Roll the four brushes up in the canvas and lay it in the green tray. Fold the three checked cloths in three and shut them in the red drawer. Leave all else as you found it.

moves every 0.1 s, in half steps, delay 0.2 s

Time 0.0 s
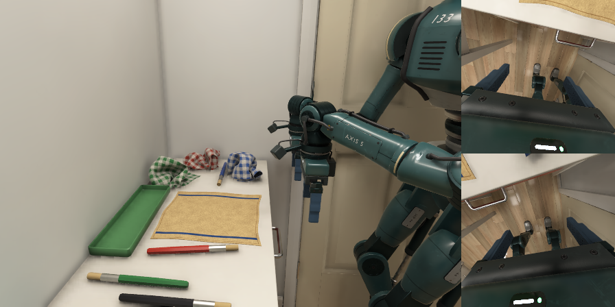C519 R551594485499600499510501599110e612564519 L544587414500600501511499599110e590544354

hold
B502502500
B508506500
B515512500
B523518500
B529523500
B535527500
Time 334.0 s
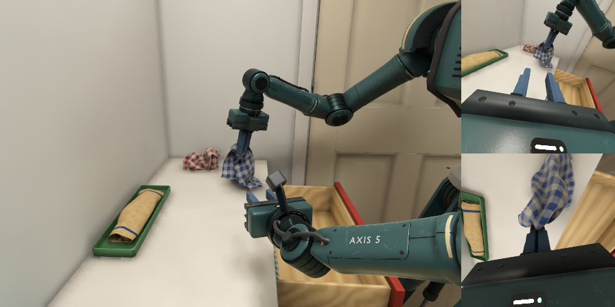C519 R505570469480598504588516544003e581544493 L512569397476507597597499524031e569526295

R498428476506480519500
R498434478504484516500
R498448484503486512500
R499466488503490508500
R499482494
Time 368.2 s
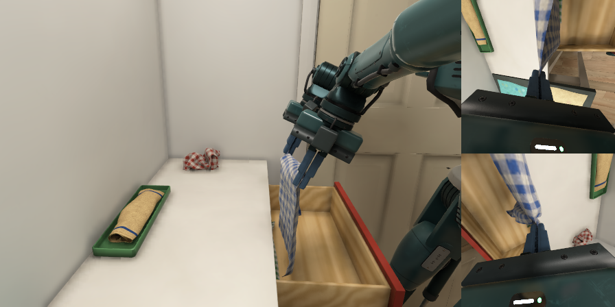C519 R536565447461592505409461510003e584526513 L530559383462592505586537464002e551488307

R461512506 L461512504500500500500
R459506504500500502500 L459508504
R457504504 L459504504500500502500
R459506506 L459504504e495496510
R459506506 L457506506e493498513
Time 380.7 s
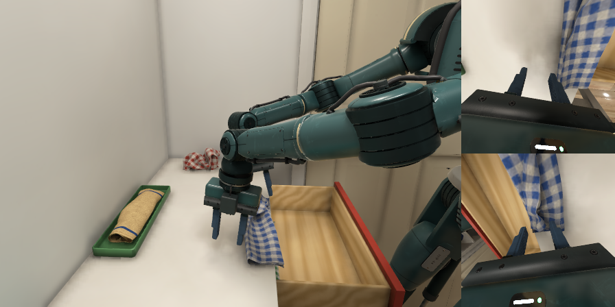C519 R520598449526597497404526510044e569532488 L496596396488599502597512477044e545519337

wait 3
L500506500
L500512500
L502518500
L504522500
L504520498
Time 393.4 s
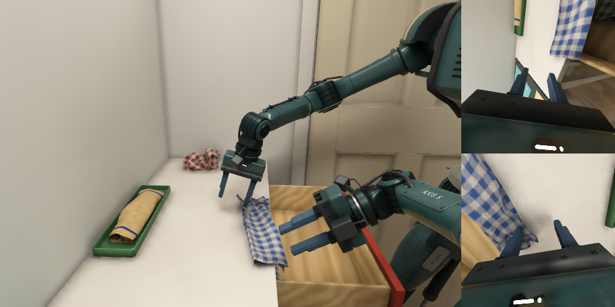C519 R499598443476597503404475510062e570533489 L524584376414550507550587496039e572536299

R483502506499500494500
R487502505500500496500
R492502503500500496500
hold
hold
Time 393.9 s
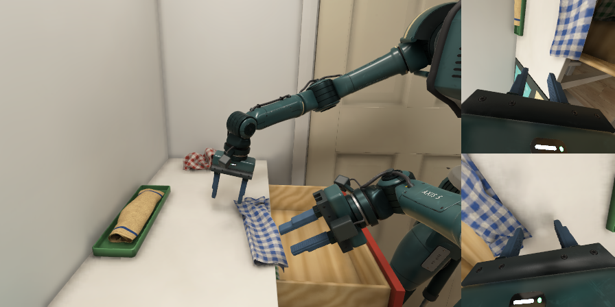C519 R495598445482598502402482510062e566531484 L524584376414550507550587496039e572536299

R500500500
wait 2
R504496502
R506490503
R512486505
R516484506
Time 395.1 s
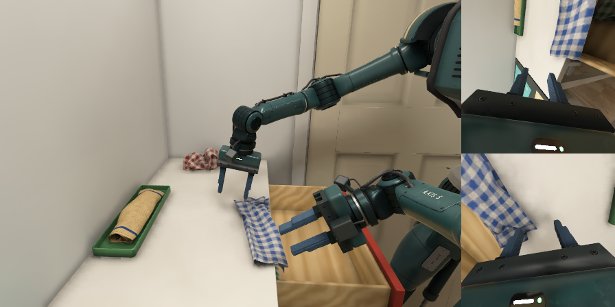C519 R500595447483599502402483510062e569531490 L524584376414550507550587496039e572536299

R504526500
R500524500
R500516500
hold
hold
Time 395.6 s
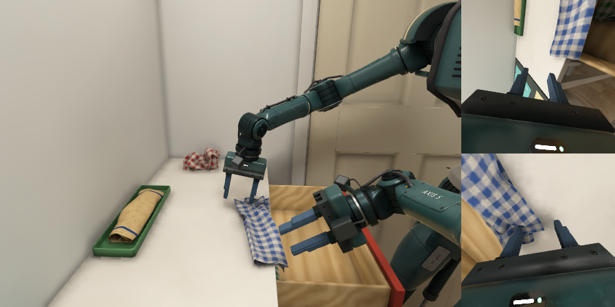C519 R503600447483599502402483510062e571533491 L524584376414550507550587496039e572536299

hold
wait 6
R500502500
hold
R502504500
R506504503
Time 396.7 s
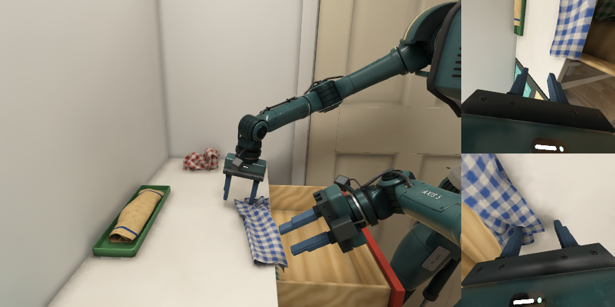C519 R503601447483599502402483510062e571533491 L524584376414550507550587496039e572536299

R510504505
R511502507
R512504505
R512504505
R512504505
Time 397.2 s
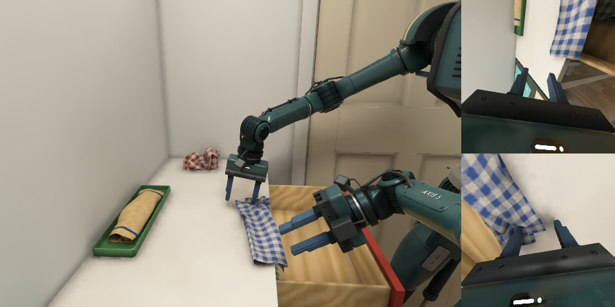C519 R505602448483599502402483510062e572533493 L524584376414550507550587496039e572536299

R511504507
R511504507
R514504505
R514504505
R511504507
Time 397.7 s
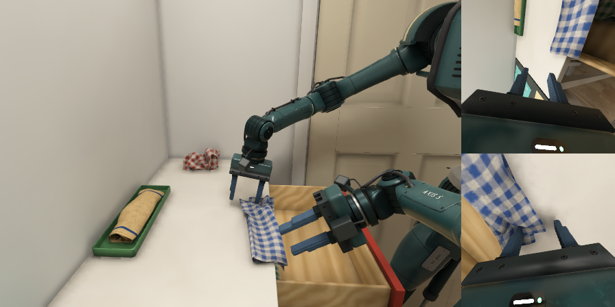C519 R508602450483599502402483511062e574534495 L524584376414550507550587496039e572536299

R510504505
hold
hold
hold
R500496500
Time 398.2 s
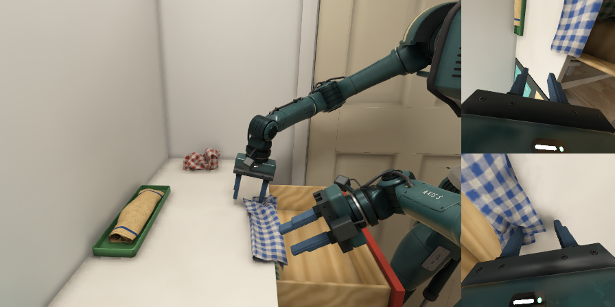C519 R510602451483599502402483510062e575534497 L524584376414550507550587496039e572536299

R498486500
R496474500500502502500
R492468499
R486472501500500498500
R478480500
R468490499500500496500
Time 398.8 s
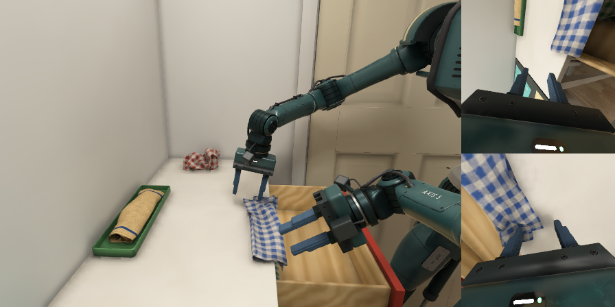C519 R510597451482598502402482511062e575532498 L524584376414550507550587496039e572536299

R462498498499500494500
R460502500
R462502502500500496500
R466508501500500496500
R470514499500500496500
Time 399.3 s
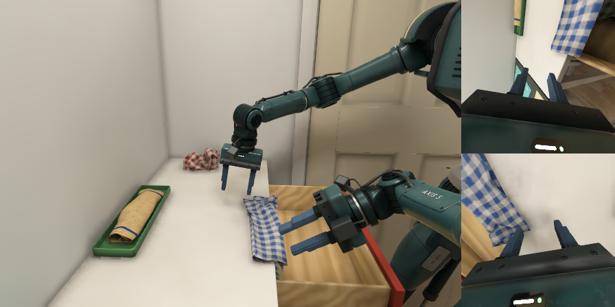C519 R501595451487599501402486511062e569530492 L524584376414550507550587496039e572536299

R482522500
R494528501
R500526502
R500518500
R500510500
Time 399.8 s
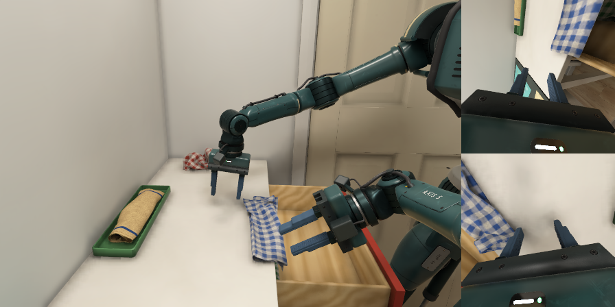C519 R494600451490599502401490511062e565530483 L524584376414550507550587496039e572536299

hold
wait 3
R500502500
R504502500
R510502499
R512504501
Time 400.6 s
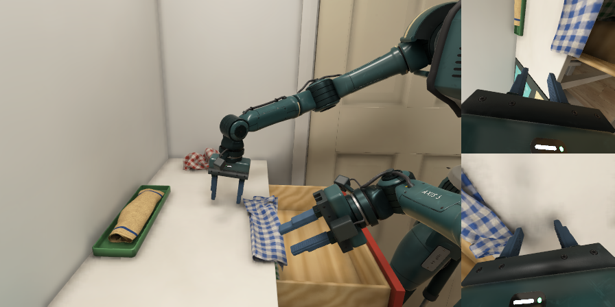C519 R494602451489599502401489511062e566531482 L524584376414550507550587496039e572536299

R510504501
R510502499
R512502501
R512502501
R510502501
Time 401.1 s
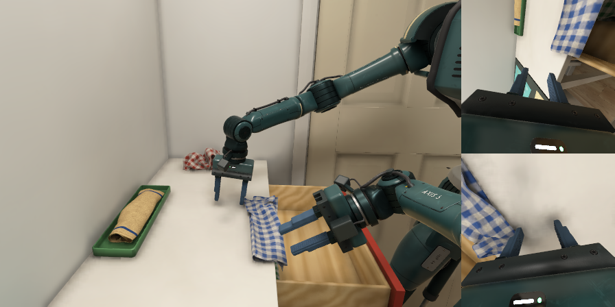C519 R497603451489599502401489511062e567532485 L524584376414550507550587496039e572536299

R510504499
R512504501
R512504501
R512504501
R514504499
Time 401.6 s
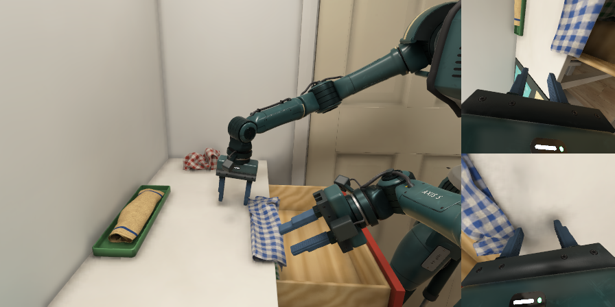C519 R500603451489599502401489511062e569533487 L524584376414550507550587496039e572536299

R514504499
hold
hold
hold
hold
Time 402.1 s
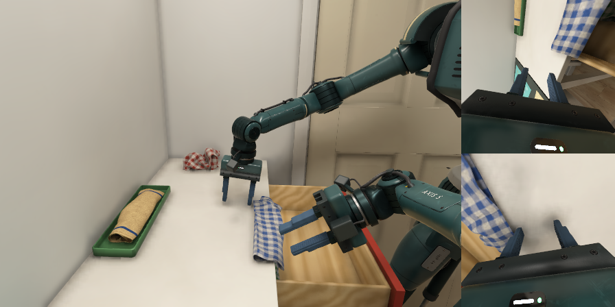C519 R503603451489599502401489511062e570533489 L524584376414550507550587496039e572536299

hold
hold
hold
hold
hold
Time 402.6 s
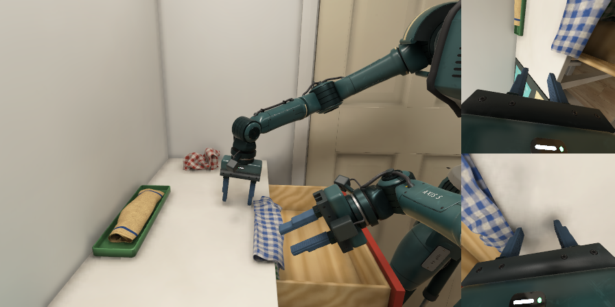C519 R503603451489599502401489511062e570533489 L524584376414550507550587496039e572536299

hold
R502492500500500502508 L505504507500500500530
R500478500 L513512515
R496462500499500506500 L522520524500500502500
R498454498501500510500 L525524529
R510460497502498516500 L525524531500500502500
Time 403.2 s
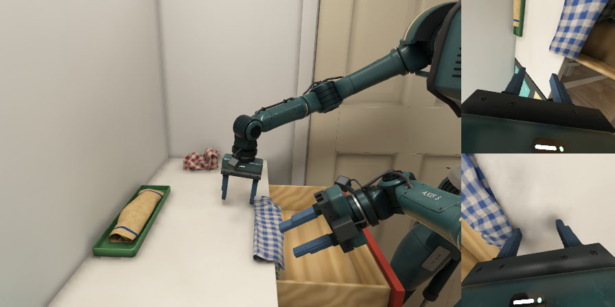C519 R503601451488599502401488511070e570533491 L525585378414550507550587496054e572538301

R525468494502498520500 L521522530500500502500
R539478494502498524500 L517520528500500502500
R545482492503498528500 L514518525
R551486491503498530500 L512516525502500502500
R551488491503498530500 L510514523502500504500
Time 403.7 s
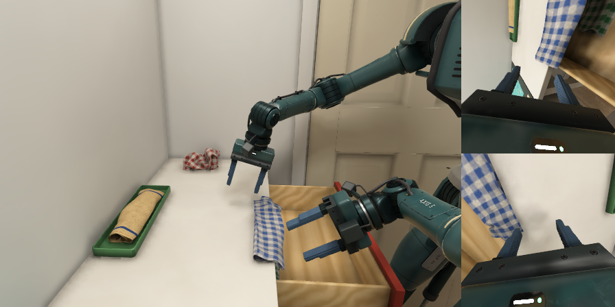C519 R508591450472596503405472510070e576532501 L531591386412548506548588496069e573545309

R551490491503496530500 L510516521
R551492491503496530500 L510514521500500502500
R547500492503498530500 L506514517
R545508492503500530500 L505516513
R541514494503500532500 L503516510500502502500
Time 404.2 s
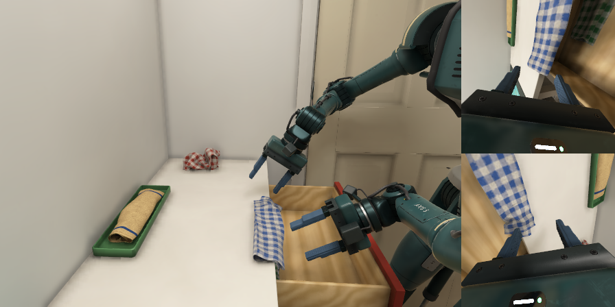C519 R522588448445583504417445507070e588535510 L534595392411546507546589497069e574550316

R541518496503500532500 L503514508
R539520496503500530500 L501514506e497504512
R537522495503498530500 L501516506500500502500e497504512
R528530497503498526500 L500516504
R520538498502500522500 L500518504
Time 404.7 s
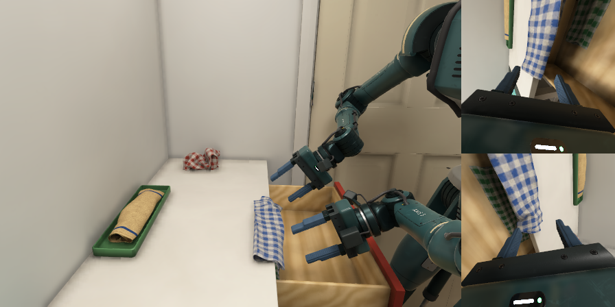C519 R534592446423563506437423505070e600543512 L535600395411545507545589496069e575553319

R512544499500500518500 L496520502
R508546499501500514500e509518485 L496518502
R504538498501500510500 L496514500
R504526500 L498510500
R502512500500498502500 L500506500
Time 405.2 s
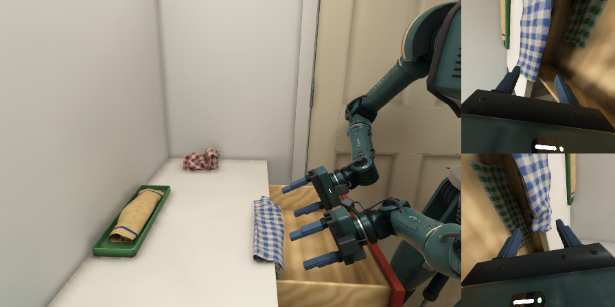C519 R539602446412547507454412504070e607550509 L535604396410544507544590496069e575554321

hold
hold
R500500500
R500500500500500500496 L498500500500500500492
R498502502 L496500502
R494502501 L492498501
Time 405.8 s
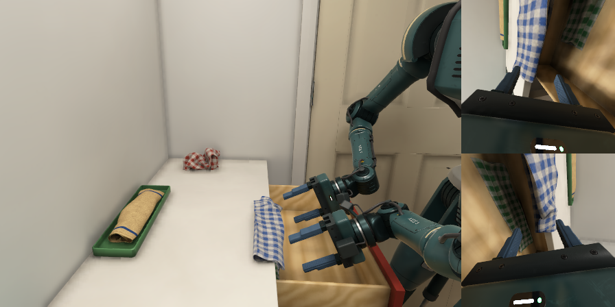C519 R540606446411544506456410504070e608551508 L534606396410544507544590496069e575554322

R486502501 L486498501500500500492
R482504502 L480500500
R480506504 L478500502500500500492
R478504502 L480500504
R478502502500502500500 L480500502
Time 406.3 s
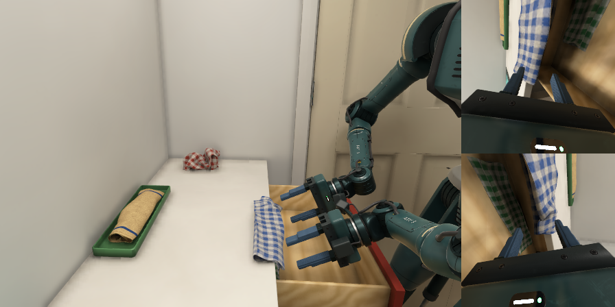C519 R537607446410544506456410504066e607551507 L531606396410544507544590496053e575554322

R478502504 L480500502
R478502502 L480500502
R478502502 L482502502
R482504502 L486504501
R488510503 L490506501
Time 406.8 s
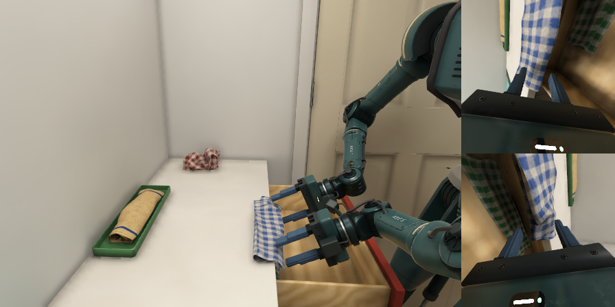C519 R531607447411544507456410504066e604551506 L526606397410544507544590496045e573553323

R494512501 L496508500
R498508500 L498506500
L500504500
R500502500
hold
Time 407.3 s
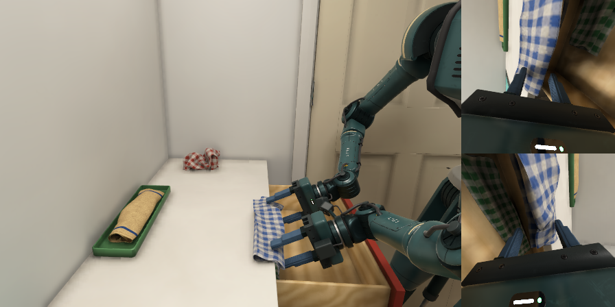C519 R528610447410544507456410504066e603551504 L523607397410544507544590496045e573553324

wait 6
R500502500
hold
R500504500
hold
R496502500
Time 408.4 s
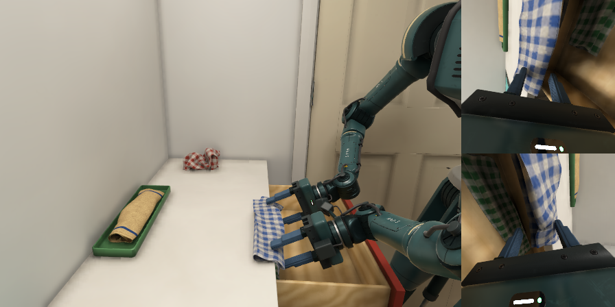C519 R528610447411544507456410504066e603552504 L523608397410544507544590496045e573553324

R492504499
R490504501
R492502501
R492502501
R492504501
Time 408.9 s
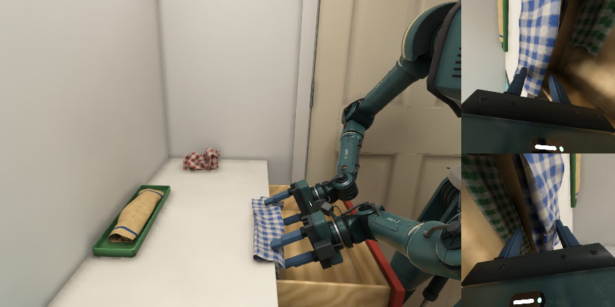C519 R526611447410544507456410504066e602552504 L523608397410544507544590496045e573553324

R492504501
R492504503
R492502503
R492502501
hold
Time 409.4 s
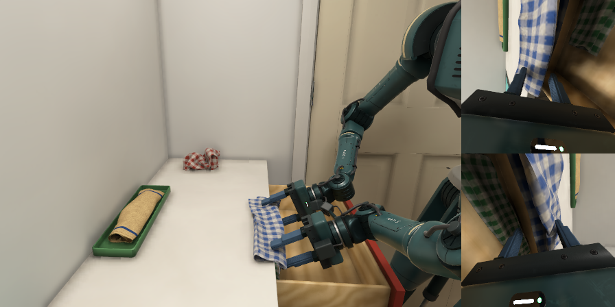C519 R524611447410544507457410504066e602552503 L523607397410544507544590496045e573553324

hold
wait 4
L500502500
hold
L500502500
L498504502
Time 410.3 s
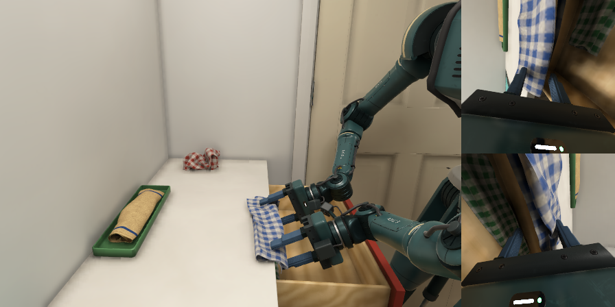C519 R523611448410544507457410504066e601552503 L523608397410544507544590496045e573553324

L494504501
L494502501
L492502501
L492502501
L494502499
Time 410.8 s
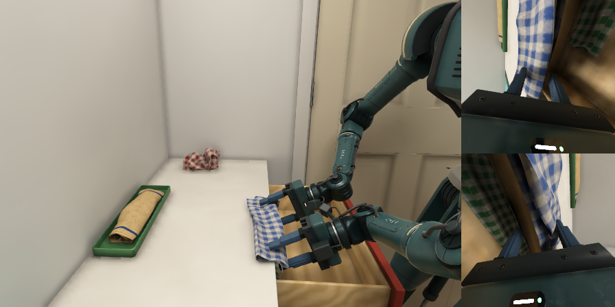C519 R523611448410544507457410504066e601552503 L522608397410544507544590496045e573553324

L496502500
hold
hold
hold
hold
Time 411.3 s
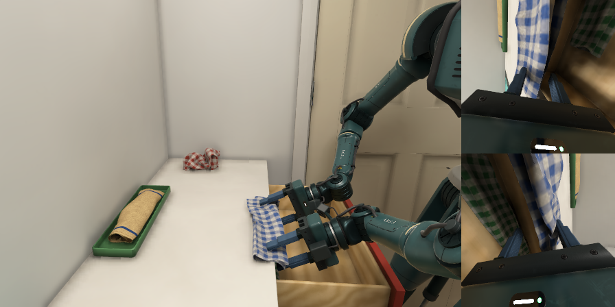C519 R523611448410544507457410504066e601552503 L521609397410544507543590496046e572553324

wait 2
R500498500 L498498500
R500492500 L498494500
R500482500502498498500 L498490500
R500476498 L498486500
R498474498 L496484500
R498472500 L496482500
R498470500 L498480500
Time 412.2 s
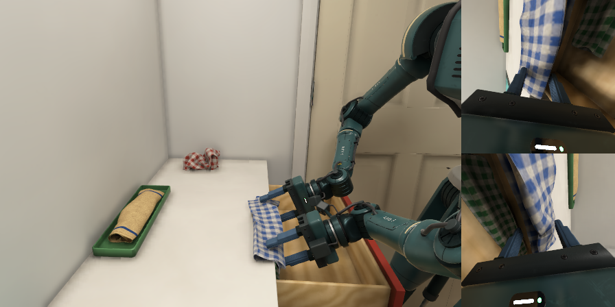C519 R523608447411544507456410503066e601551504 L521607397410544507544590496045e572552324

R498470500 L498480500
R498472500 L498482500
R498474500 L500482500
R498480500 L500486500
R498486500 L498492500
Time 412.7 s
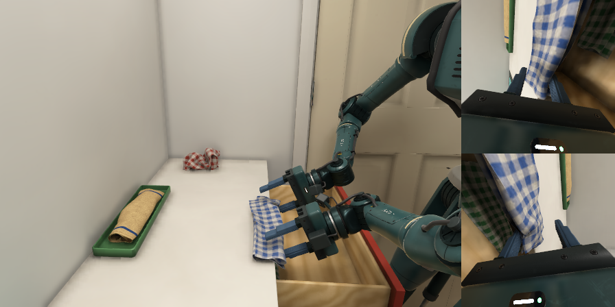C519 R523600447411545506455411503066e601548507 L520601397410544507544590496045e571551322

hold
L500498500
hold
hold
hold
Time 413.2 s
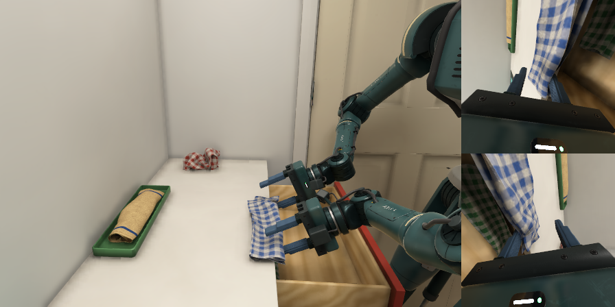C519 R523597447411545506455411503066e601547508 L520599397410544507544590496045e570550321

R498496502500500500492 L500498500500500500492
L500496500
R500496500500500502492 L500496500500500500492
L500500500500500500492
R504508500500500500492 L500504500500500500492
R506514499 L502506500500500500492
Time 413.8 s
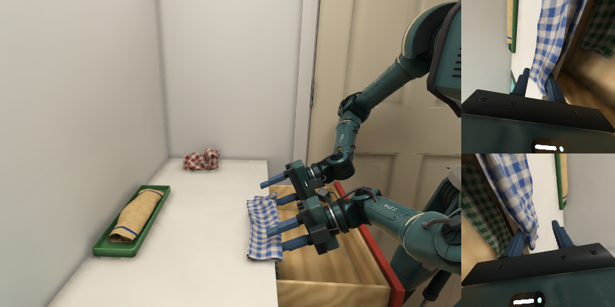C519 R523596447411544506456410503054e601547508 L520598397410544507544590496033e570550321

R508516499500500500492e498502496 L504508500500500500492
R508516499 L506508501500500500492
R508514499500500500492 L506508501500500500493
R508514499 L504508498500500498495
R504510500500500500492 L502506500500500498496
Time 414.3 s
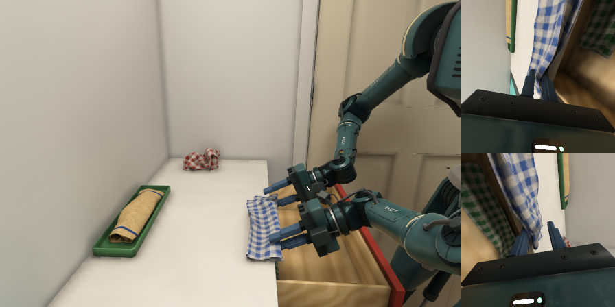C519 R524599447411544507456410503038e601548507 L521600397410544507544590496013e571551322

L502502500500500500497
R500500500500500500492
L500500500500500500497
R500500500500500500495
hold
